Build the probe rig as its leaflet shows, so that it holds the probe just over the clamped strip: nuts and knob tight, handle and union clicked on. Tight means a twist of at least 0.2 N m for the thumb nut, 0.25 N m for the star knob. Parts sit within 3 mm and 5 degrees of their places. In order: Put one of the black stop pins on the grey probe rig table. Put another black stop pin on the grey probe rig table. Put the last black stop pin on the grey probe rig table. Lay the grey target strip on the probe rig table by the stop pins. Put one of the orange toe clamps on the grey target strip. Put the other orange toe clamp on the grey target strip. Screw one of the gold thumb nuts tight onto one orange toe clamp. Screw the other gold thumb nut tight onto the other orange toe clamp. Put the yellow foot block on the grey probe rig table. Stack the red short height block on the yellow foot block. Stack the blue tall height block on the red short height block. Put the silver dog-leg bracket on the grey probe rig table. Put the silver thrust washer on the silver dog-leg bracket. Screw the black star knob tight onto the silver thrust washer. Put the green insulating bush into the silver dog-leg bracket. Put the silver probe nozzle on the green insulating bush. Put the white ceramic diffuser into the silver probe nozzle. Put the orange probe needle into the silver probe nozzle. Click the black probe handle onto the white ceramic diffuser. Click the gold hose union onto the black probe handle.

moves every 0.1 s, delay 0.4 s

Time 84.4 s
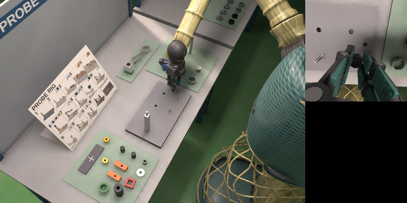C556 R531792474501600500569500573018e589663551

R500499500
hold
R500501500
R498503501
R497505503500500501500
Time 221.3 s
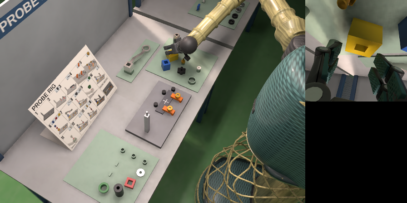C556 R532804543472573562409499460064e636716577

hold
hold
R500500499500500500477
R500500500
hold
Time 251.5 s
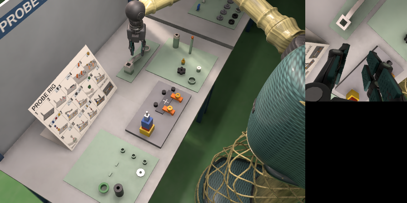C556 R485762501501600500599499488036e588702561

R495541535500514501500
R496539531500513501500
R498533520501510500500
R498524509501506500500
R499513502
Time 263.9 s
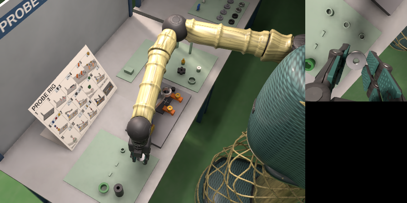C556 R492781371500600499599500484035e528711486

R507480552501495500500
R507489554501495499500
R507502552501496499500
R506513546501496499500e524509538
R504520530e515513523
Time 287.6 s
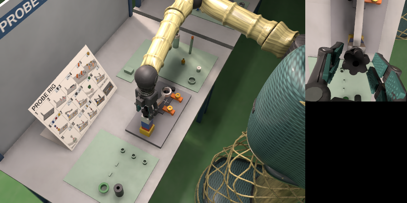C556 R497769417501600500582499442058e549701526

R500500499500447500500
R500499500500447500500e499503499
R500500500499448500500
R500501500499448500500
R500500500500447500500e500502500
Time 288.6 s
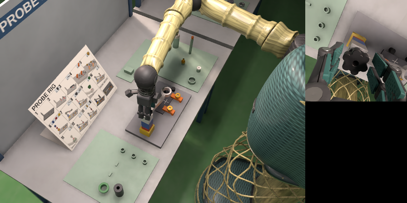C556 R497769417501600500522499598058e548704526

R500500499500461501500
R500500499500482500500
R500499500500496500500
hold
hold
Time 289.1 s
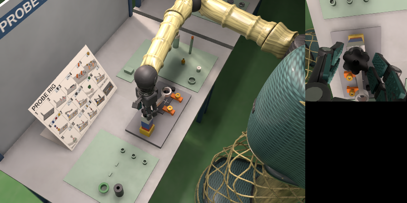C556 R498769417501600501426501567058e548706526

hold
R500500500500500500474
hold
hold
hold
R500500499500505500500
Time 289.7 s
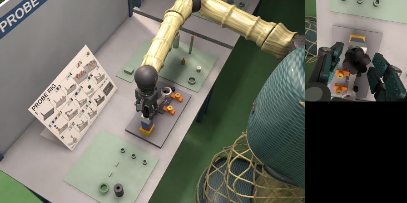C556 R497769417501600500421500561058e548706526

R500500499500524500500e499501499
R500500499500543500500
R500500499501551500500e500497500
R500500499501552500500
R500500500501553500500e500499500
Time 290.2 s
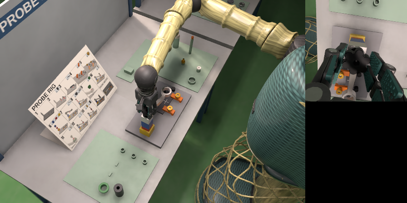C556 R497769417501600500422500563044e548706526

R500500500501553500500
R500500500501552500500
R500500500501553499500e500498500
R500500500501553499500
R500500500501552499500e499497498
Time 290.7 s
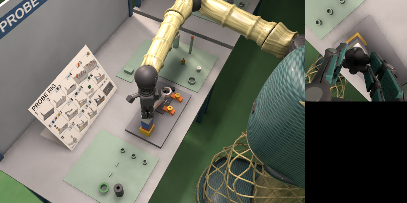C556 R497769417501600500510500599044e549705526

R500500500501552499500
R500500500501553499500e499498499
R500500500501553499500
R500500500501553498500
R500500500501553498500e499496498
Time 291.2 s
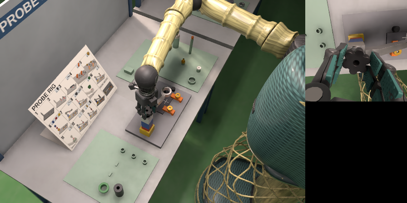C556 R497769417500600499583500555044e549704526

R500500500501553498500
R501500501500553498500e500497499
R501500501500552499500e500500500
R501500500500552499500
R501500500500553499500
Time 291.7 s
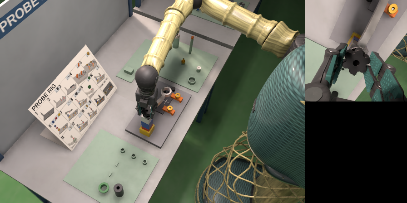C556 R497769417500600500592500462044e549702526

R501500500500553499500e500496499
R501500500500553499500
R501500500500553499500e500499500
R501500500500552499500
R501500500500552499500
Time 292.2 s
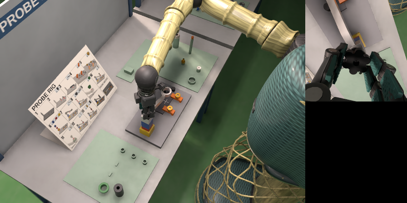C556 R497769417500600500510500400044e549699525

R501500500500553499500e500496499
R501500499500553499500
R501500499500552499500e500496499
R501500499500552499500
R501500499500537499500
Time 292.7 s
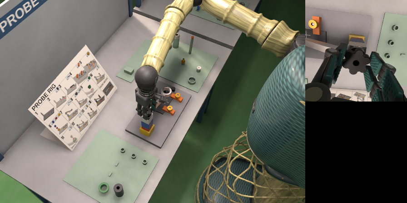C556 R497769417500600501430500429044e549697525

R501500499500516499500
hold
hold
R501500499500500499514
hold
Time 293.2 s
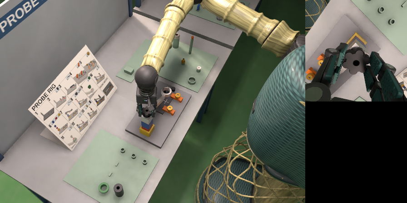C556 R497769417500600500401500510044e549694525

hold
hold
R500500500500493500500e500506502
R500500500500474500500
R500500500500456500500
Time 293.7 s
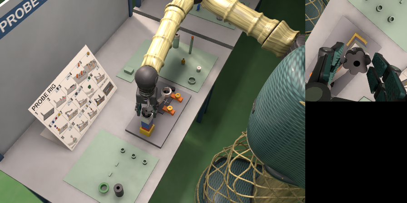C556 R498769417501600501401501514058e549694524

R500499500499449500500e500504500
R500499500499447500500
R500500500499447500500e500506501
R500500500500448501500
R500500499500448501500e500508502
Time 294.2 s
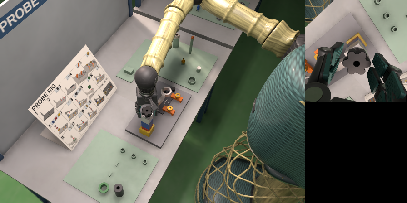C556 R498769417501600501402501479058e549695525

R500500499500447500500
R500501500499447500500
R500500500499448500500e501505502
R500499500500448500500
R500499500500447500500e499505499
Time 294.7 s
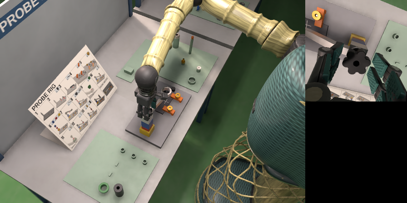C556 R497769417500600500463500407058e549698525

R500500499500447500500
R500501500500448500500
R500500500499448500500e500504500
R500500500499447500500
R500500500500447500500e500505501
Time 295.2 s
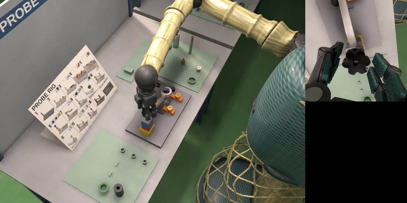C556 R497769417501600500557500418058e549701526

R500499499500448500500
R501500499500448500500e500505501
R500500499500447500500
R500500500499447500500
R500500500499448500500e500503500
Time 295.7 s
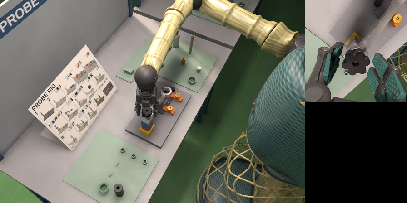C556 R497769417501600500600499502058e549703526

R501500500500448500500
R501500500500448500500e499505499
R500500499500447500500
R500500499500447500500
R500499500500448500500e500501500
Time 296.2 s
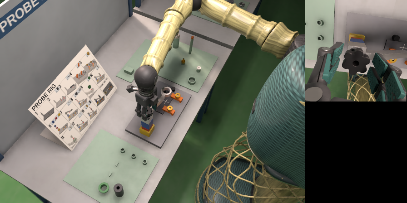C556 R497769417501600500554500584058e549704526

R500499500499448500500
R500500500499449500500e501505502
R500500500500465500500
R500501499500485500500
R500500499
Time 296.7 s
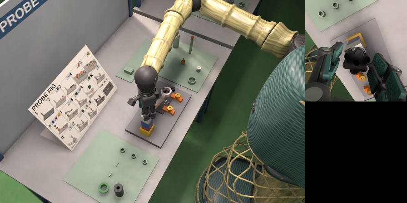C556 R498769417501600501461500592058e548705526

hold
hold
hold
R500500500500500500473
hold
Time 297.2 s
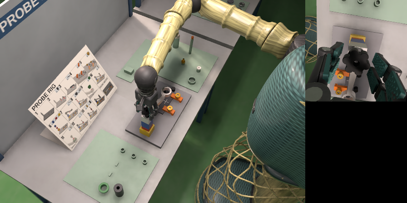C556 R497769417501600500420501561058e548707526

hold
hold
R501500500501509500500
R501500500501529500500
R501500500501545500500e500498500
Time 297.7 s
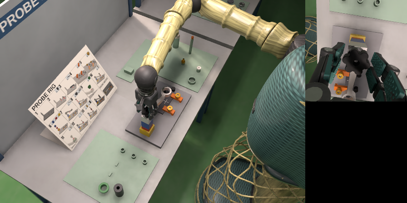C556 R497769417501600500421501561046e548707526

R501500500501552500500
R501500500501553500500e500498500
R500500500501553500500
R500500500501553500500e500499500
R500500500501554500500
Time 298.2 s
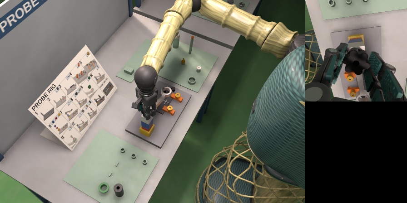C556 R497769417501600500448500585044e548706526

R500500500501553499500e499496498
R500500500501552499500e499496498
R500500500501552499500e499499499
R500500500502553499500
R500500500501553499500
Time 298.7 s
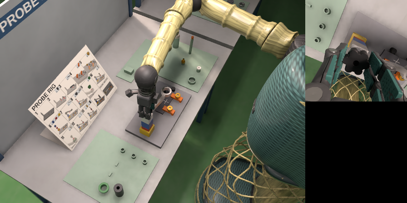C556 R497769417501600499543500591044e549705526

R500500500501552498500e499496498
R500500500501552498500e498499497
R500500500501553498500
R500500500500553499500e499497498
R500500500500553499500
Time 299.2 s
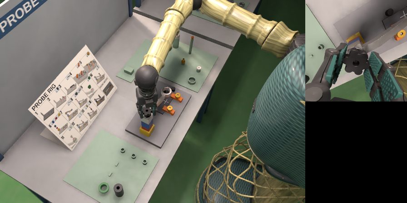C556 R497769417500600500599500515044e549703526

R500500500500552499500e500499500
R500500500500553499500
R500500500500553499500
R500500500500553499500e500498500
R500500500500552499500
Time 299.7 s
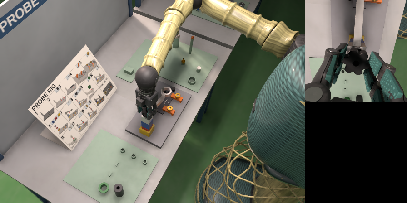C556 R497769417500600500568500427044e549701526

R500500500500552499500
R501500500500553500500e501495500
R501500500500553500500
R501500500500553500500e500497499
R501500500501553500500
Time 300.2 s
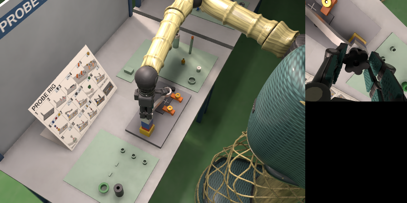C556 R497769417500600501477501403044e548699525

R501500500501552500500e500497500
R501500500501550500500
R501500500501533499500
R501500500501513499500
hold
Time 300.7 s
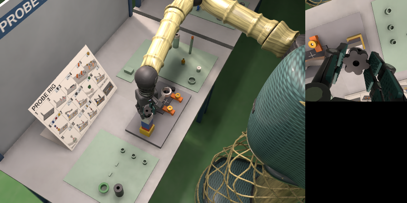C556 R497769417500600500406500465044e549696525

hold
R501500500501500499514
hold
hold
R500499500500499500500
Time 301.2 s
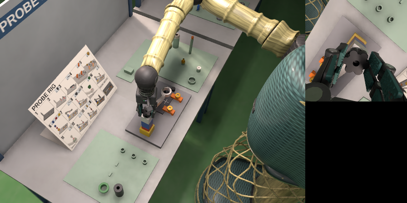C556 R497769417500600500401500514044e549695525

R500500500500497500500
R500500500500480500500
R500500499500460500500e500507502
R500500499500450500500
R500500500500448500500
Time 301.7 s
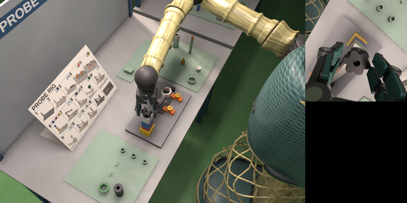C556 R498769417501600500401501513058e549695525

R500500500499447500500e500504500
R500500500499447500500
R500500500499448500500e500507501
R500499500500448500500
R500500499500448500500e499507500
